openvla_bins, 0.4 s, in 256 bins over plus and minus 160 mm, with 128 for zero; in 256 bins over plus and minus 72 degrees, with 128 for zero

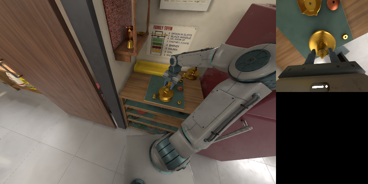R 239 -47 726, 1 64 76, 75 50 -43, 44. Base. Camera 672, 0 -65 -76

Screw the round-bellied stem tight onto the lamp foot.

128 128 128 128 100 95 103 128 128 128
